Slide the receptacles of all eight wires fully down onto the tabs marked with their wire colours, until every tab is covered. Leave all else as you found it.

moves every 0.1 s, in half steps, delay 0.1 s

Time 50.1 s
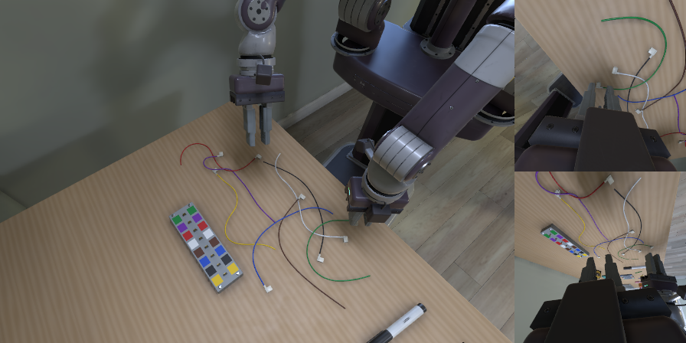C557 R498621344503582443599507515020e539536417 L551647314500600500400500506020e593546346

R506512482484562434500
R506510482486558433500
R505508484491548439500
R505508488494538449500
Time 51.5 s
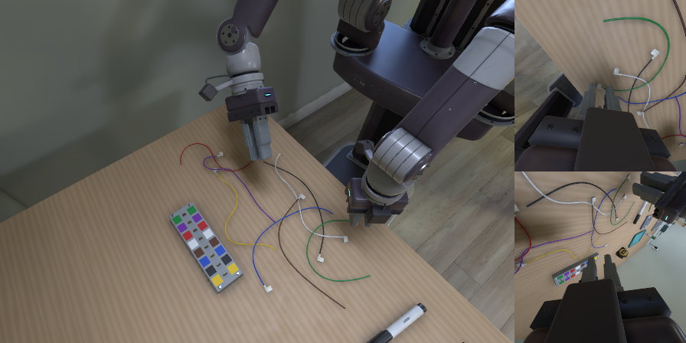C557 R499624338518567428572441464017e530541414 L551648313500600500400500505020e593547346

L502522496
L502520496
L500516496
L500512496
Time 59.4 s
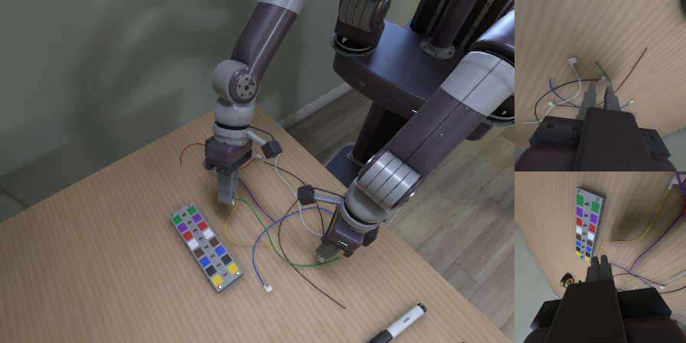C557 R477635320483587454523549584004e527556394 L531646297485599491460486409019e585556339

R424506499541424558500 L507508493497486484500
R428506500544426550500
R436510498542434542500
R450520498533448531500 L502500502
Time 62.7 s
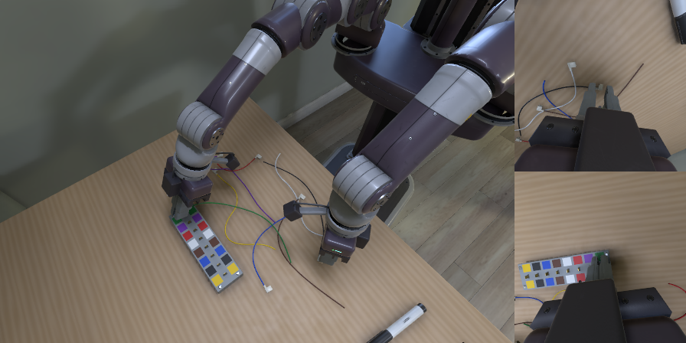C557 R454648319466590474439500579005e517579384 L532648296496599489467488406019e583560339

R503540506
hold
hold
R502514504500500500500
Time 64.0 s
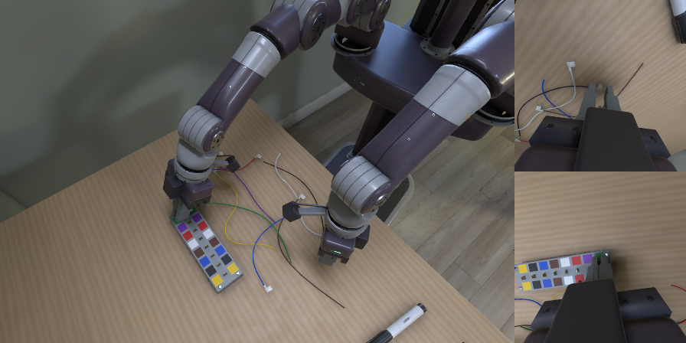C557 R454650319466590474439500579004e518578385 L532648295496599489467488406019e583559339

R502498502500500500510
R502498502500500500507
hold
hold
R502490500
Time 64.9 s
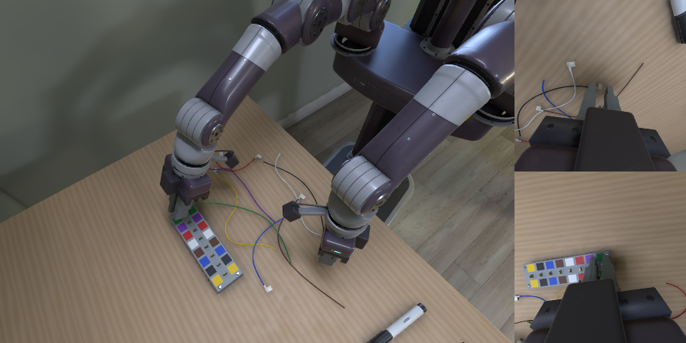C557 R454644318465590473439500579011e518576385 L532648295496599489467488406019e583559339

hold
R502498502
R502496502500500500489
hold
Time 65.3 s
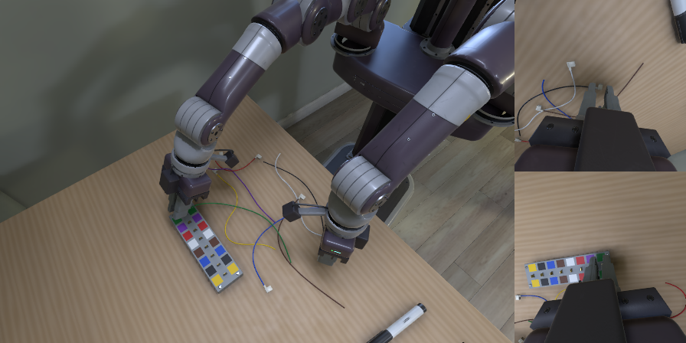C557 R454644318465590473439500579000e518576385 L531648295496599489467488406019e583559339

hold
hold
R502500502
R502504502
R502510502502500500500
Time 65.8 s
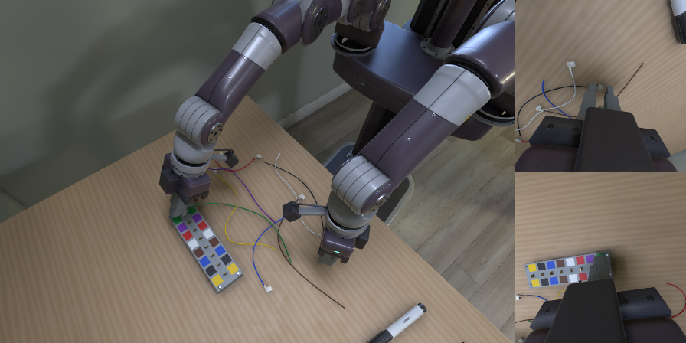C557 R454645319465590473439500579000e518576385 L532648295496599489467488406019e583559339

R502516502502500498500
R502518502502500496500
R502522504502500496500
R501530506504500496500
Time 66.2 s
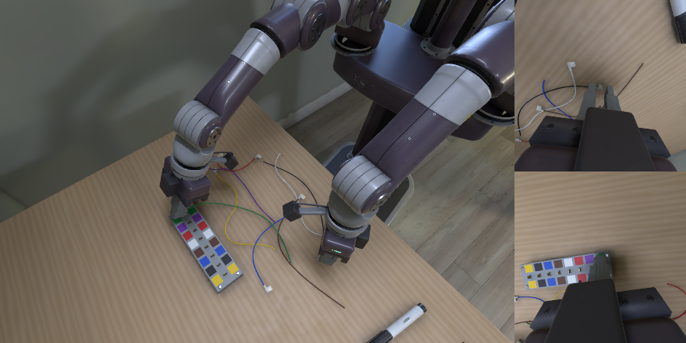C557 R454646319467591474439500579000e517579385 L532648296496599489467488406019e583559339

R501538506
R503544506504502496500
hold
R503544506507500495500
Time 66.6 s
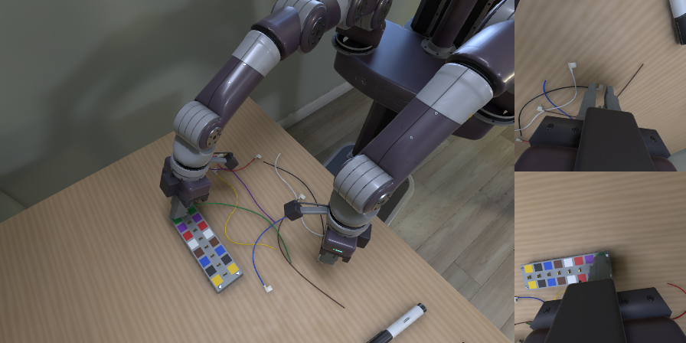C557 R454647319466591474440500580000e517581384 L532648296496599489467488406019e583560339

hold
hold
hold
R501530506500500498500 L498508498500502500500
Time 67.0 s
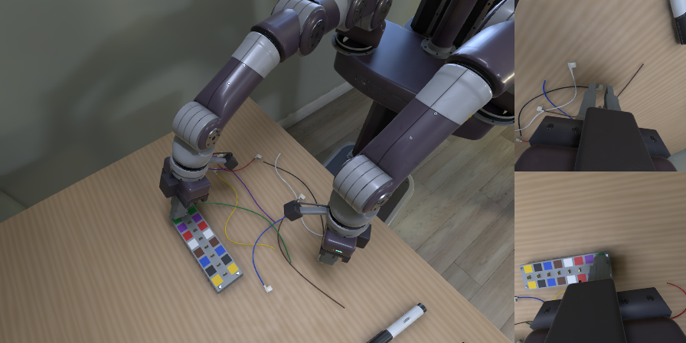C557 R454647318467591475439500580000e517582384 L532648296496599489467488406019e583560339

R502518504500500500500 L499516494500504500500
R502512502500500502500 L501522492500506498500
R504504502498500502500 L501522492498506500500
R504490502498500502500 L503520492498504500500
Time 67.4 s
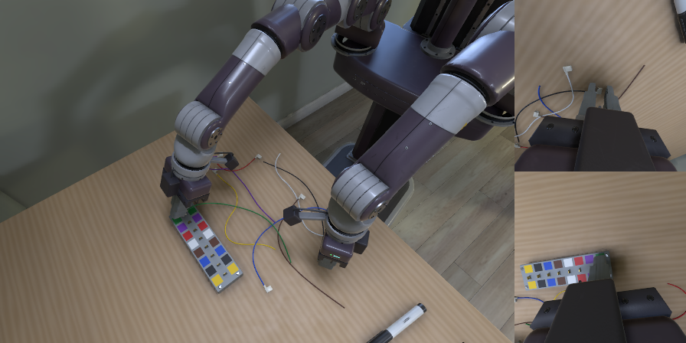C557 R454646319465590473439500580000e518578385 L532653294496599488463488408019e582562338

R508472505498498500510 L507518495
R525450510492496497506 L506510499
R546442520483492492497 L506506503
R566448526475488486500
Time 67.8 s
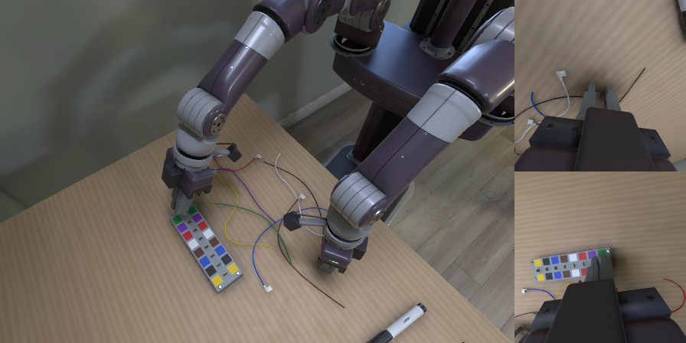C557 R459638320468589467437507577005e521566390 L532655293495599488463488408019e582563337

R576456529470484481504 L506506501500502500489
R574462529470482479500
R570464526472480479504
R570464524470478479500 L504506500500500498500
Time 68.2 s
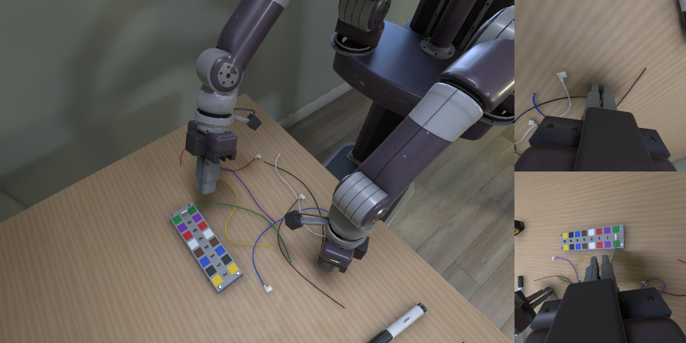C557 R474630326485582445431531565013e526551402 L532655293495599489462488408009e582563337

R576462527470478477503
R572462524472476479500
R564466522474478482500
R551474517481482484500
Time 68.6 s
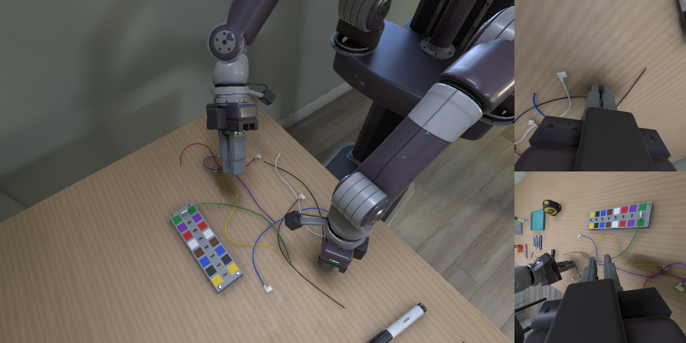C557 R489623332506570429428552545016e530546411 L532655293495599489462488408009e582563337

R537482511487486489500
R520490506493490493500
hold
hold
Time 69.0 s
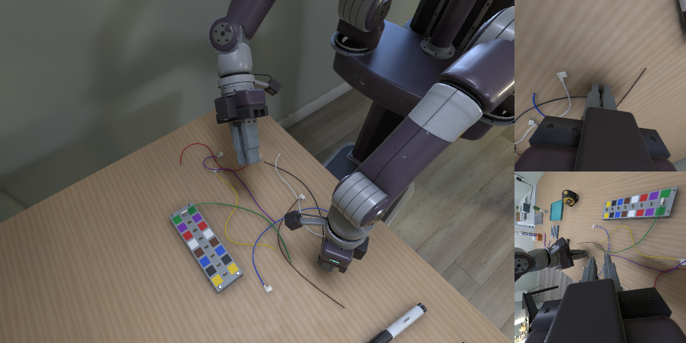C557 R493621333514565425428558537016e530546413 L532655293495599489462488408009e582563337

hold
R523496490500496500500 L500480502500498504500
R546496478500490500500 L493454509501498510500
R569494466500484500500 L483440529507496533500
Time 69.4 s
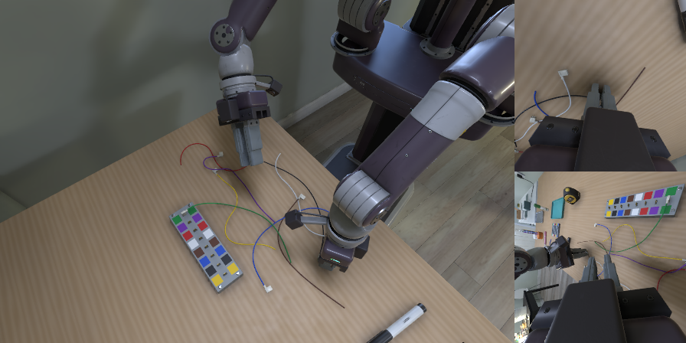C557 R498621331517565426427558534016e532546412 L532651294492599489464487408009e584560338

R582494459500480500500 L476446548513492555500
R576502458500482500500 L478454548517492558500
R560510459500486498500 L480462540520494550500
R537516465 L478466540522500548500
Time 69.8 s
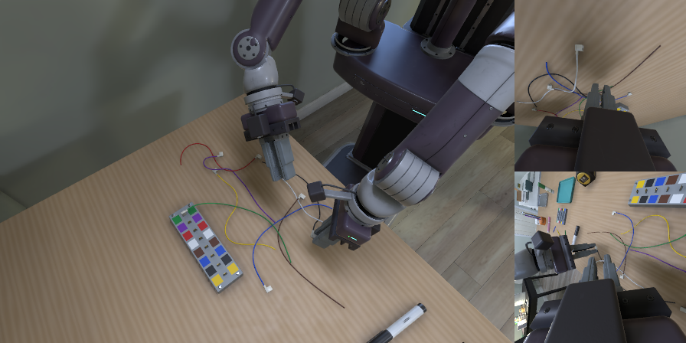C557 R513621322526565429423559525016e536547407 L527641304456590498473485405009e594548341

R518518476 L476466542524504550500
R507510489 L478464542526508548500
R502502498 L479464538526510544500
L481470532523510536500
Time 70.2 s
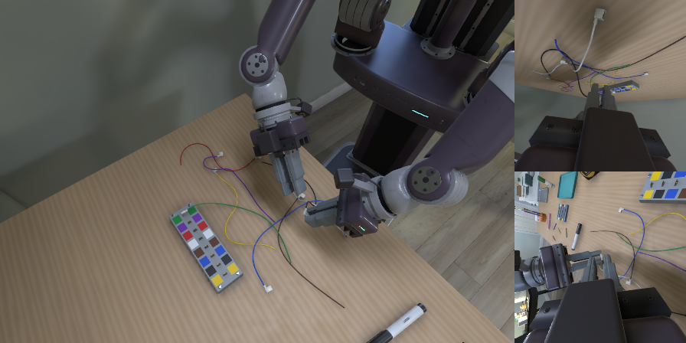C557 R515624318527565429423559525016e536548404 L522634312430569515472493404009e599548340

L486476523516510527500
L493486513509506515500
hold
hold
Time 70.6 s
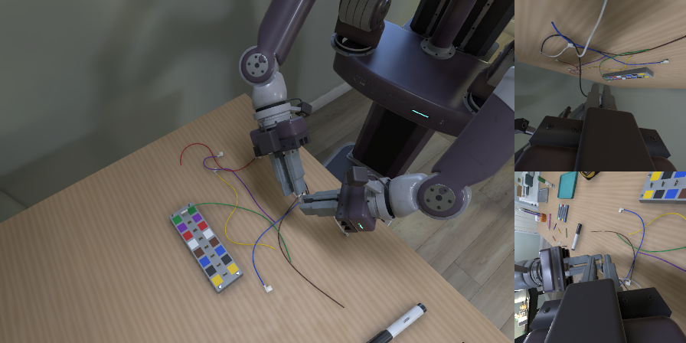C557 R515624318527565429423559525016e536548404 L520631315423559523469497405009e599550338

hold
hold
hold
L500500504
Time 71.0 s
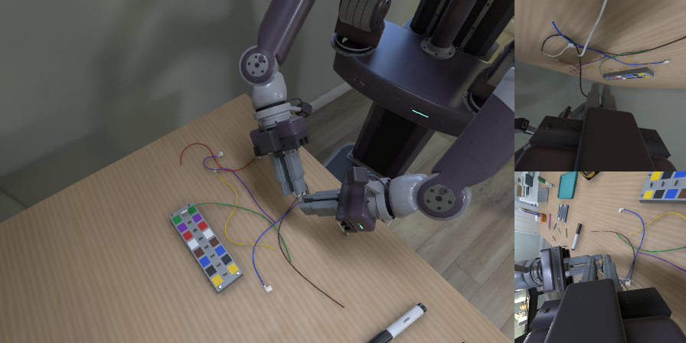C557 R515624318527565429423559525016e536548404 L520631315423559524469497405009e599550338

hold
hold
hold
hold
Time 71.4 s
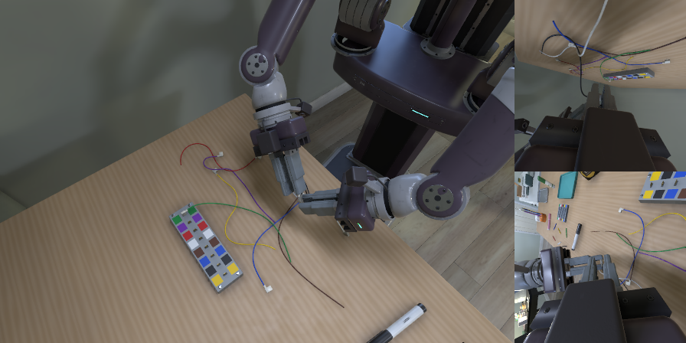C557 R515624318527565429423559525016e536548404 L520632315423559524469497405009e599550338

R504506496500498502505
R505514492498498502500
R507516489
R507512489
R505508490
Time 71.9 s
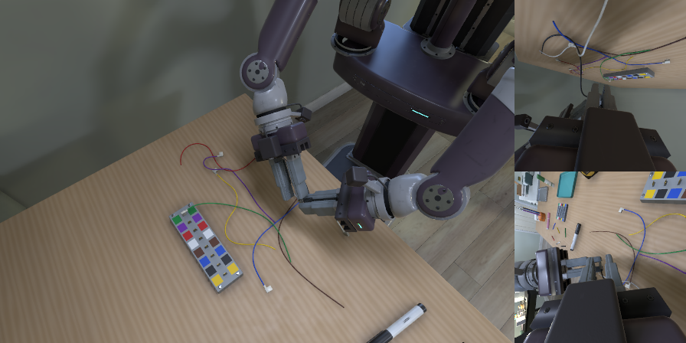C557 R516627316527565429423559523021e535551402 L520632315423559524469497405009e599550338

R503504494
R502502498
hold
hold
R502500498500500500479
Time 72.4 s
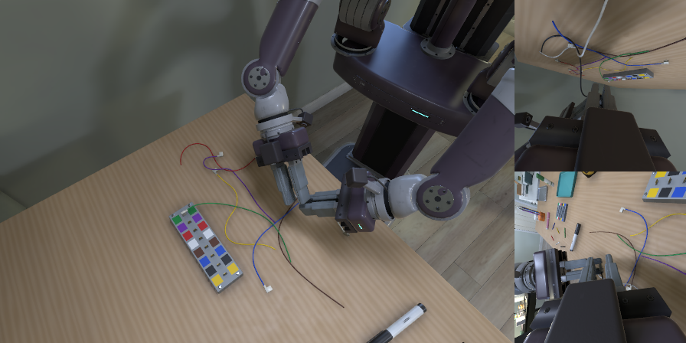C557 R516628315528564429423559523021e535551402 L520632315423559523469497405009e599550338

hold
hold
hold
hold
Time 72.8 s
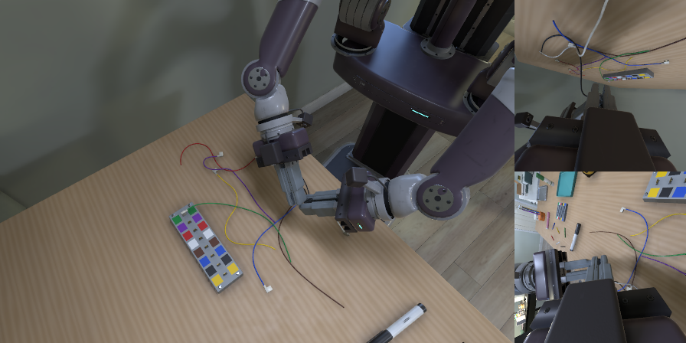C557 R516628315528565429423559523004e535551401 L520632315423559523469497405009e599550338

hold
hold
L500496502500502502510
hold
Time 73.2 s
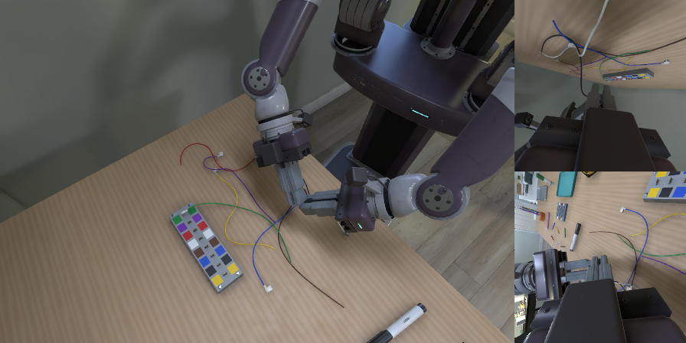C557 R516628315528565429423559523004e535551401 L520632315423559523469497405010e599550338

hold
hold
L514496499498500500500
L535496491494502499500
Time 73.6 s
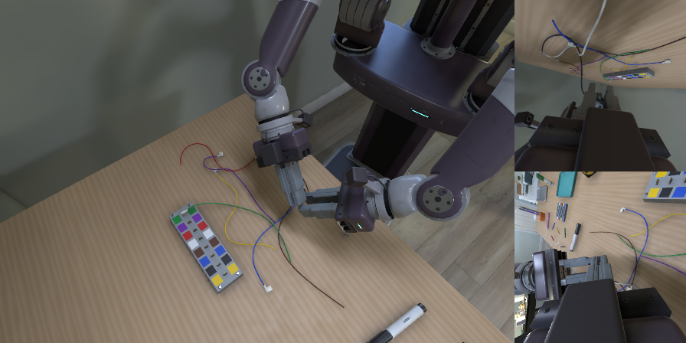C557 R516628315528565429423559523004e535551401 L521631315423559524468496405019e599550338

R490502495504506504500 L549500486478512498500
R469508483511516511500 L551504486452526494500
R452512474519522516500 L549510488435536488500
R444514471524526518500 L547512488429544484500
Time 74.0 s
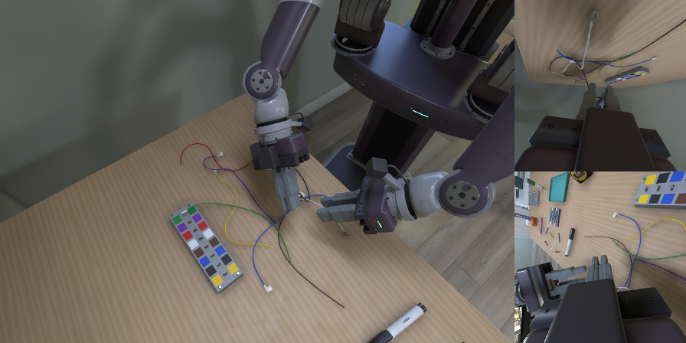C557 R509630311515573433422550538004e535552398 L532633312430570514450466421019e605546341

R439514468524528522500 L547512488431552480500
R437514464522530524500 L549512488436556474500
R435514462520530528500 L549512488440560471503
R433516462515530529500 L547512488445564469500
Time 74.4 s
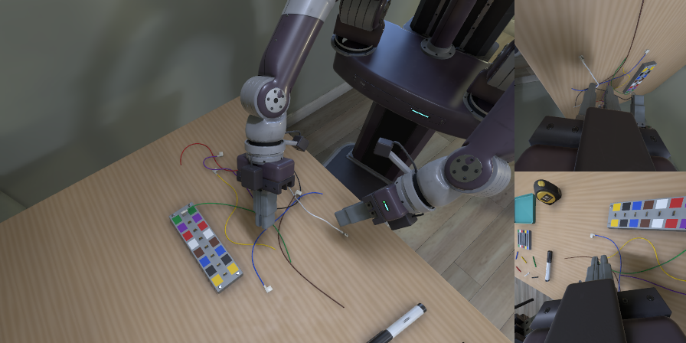C557 R497633304492583445425531558004e534556389 L541636309446584505421452462019e607542345

R429516462513530531500 L547512488448568469500
R425518459515530533500 L547512488450572470500
R429522460515528533500 L547512488457574468500
R439528466514524527500 L547512488463576465500
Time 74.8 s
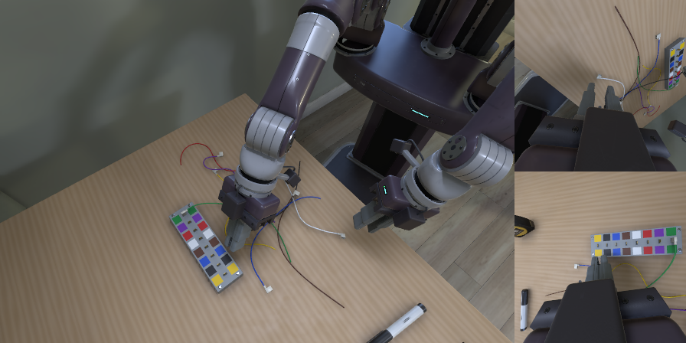C557 R482638295464584459434508575004e533570378 L551638306466594496408468523022e607540348

R456530478508516519500 L543512490471570463500
R477528490 L537508491481560468500
R492518497500502504500 L529504494488548475500
L520502496492536481500
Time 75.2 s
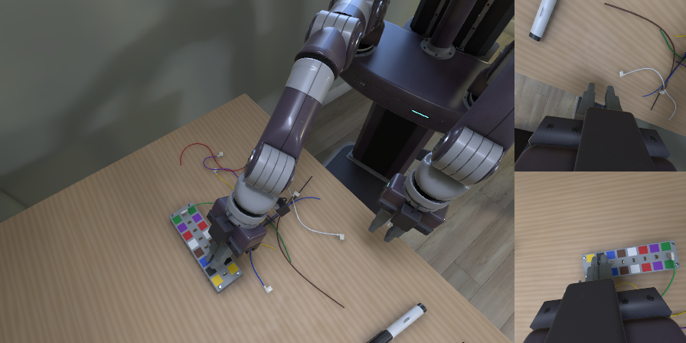C557 R476644292455582465439500579004e532583373 L559641304486599491426495567022e605540347

L512502499495522488500
hold
L502500502
hold
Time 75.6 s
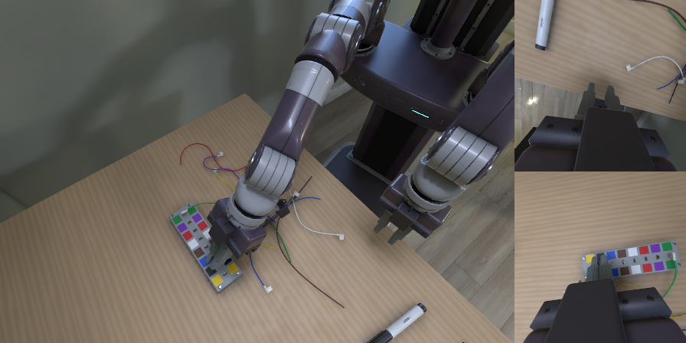C557 R476644292455582465439500579004e532583373 L560641304489599491430499572022e605541347

hold
hold
hold
L500496502
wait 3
R500502502
R500504502500502500500
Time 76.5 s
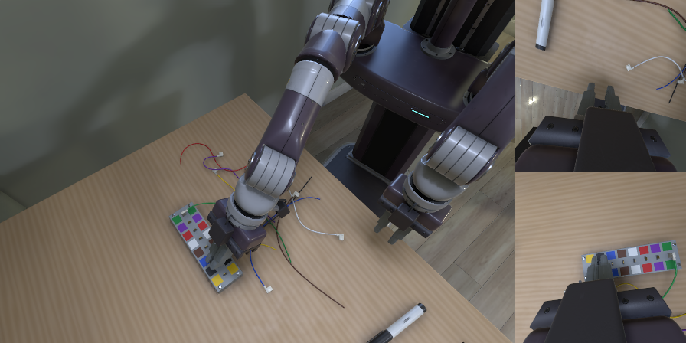C557 R476644292455582465439500579004e532583373 L560641304489599491430499572022e605541347

R500506504
R500506502
R498504502
R496504502
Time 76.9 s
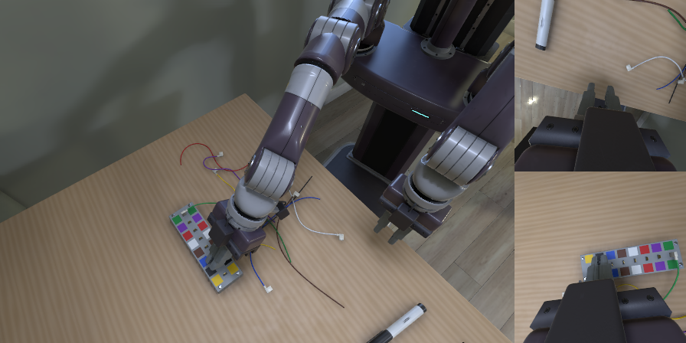C557 R475646291454582465440500580004e532585372 L560641304489599491430499572022e605540347

R498506502502500500500
R498510504
R498514504
R497518506502500498500
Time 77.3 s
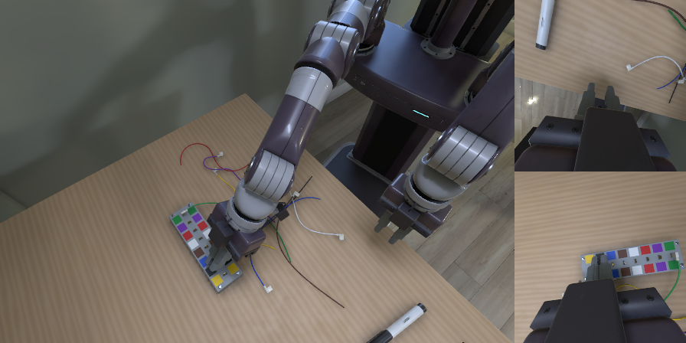C557 R475646291454582466440500580004e532586372 L560641304489599491430499572022e604541347

hold
hold
R497524506
R497532508504500498500
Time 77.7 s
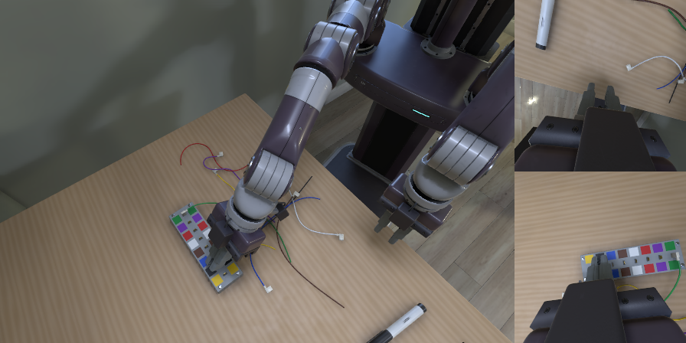C557 R475646292455582466440500580004e532587372 L561641304489599491430499572022e604541347

R497540508504502496500
R497544508506502497500
R497542508506500497500
hold
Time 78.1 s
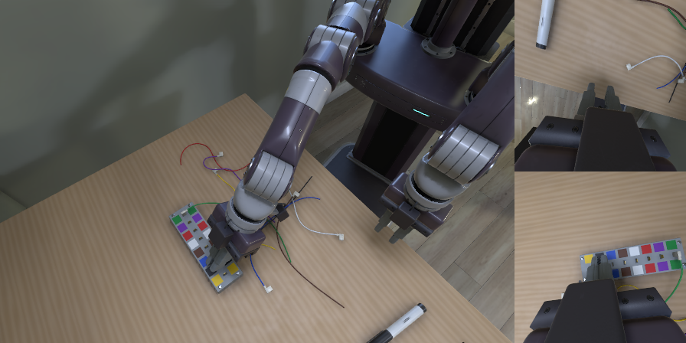C557 R475648292455583466440500580004e531590372 L561641304489599491430499572022e604541347

hold
hold
hold
R499508506500500500500
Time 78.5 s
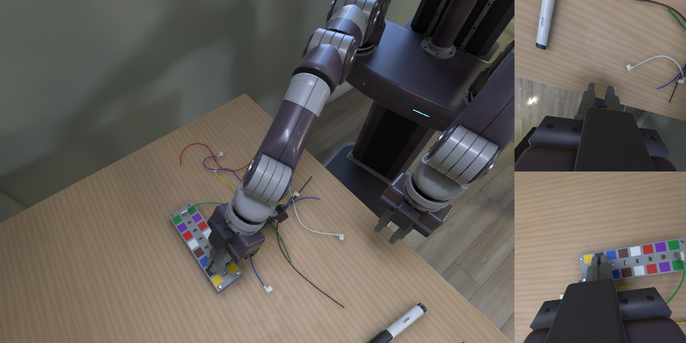C557 R475648291455583466440500580004e531590371 L561641304489599491430499572022e604541347

R500490504498500504500
R500486502
hold
hold
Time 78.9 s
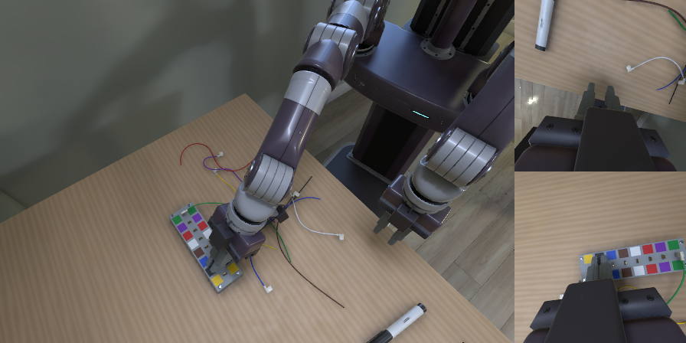C557 R475648291455583466440500580004e532587372 L560641303489599491430499572022e605541347

hold
R502496504500500500500
hold
hold
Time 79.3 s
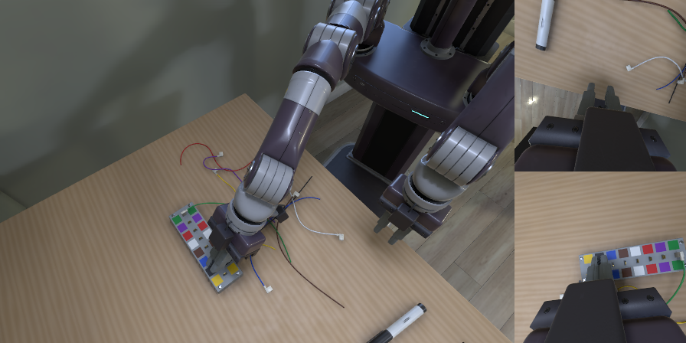C557 R475648291455583466440500580004e532587372 L560641304489599491430499572022e605540347

hold
R502496504500500500510 L484486497501500512500
R502496504500500500507 L467474491502498526500
L453462486504496541500
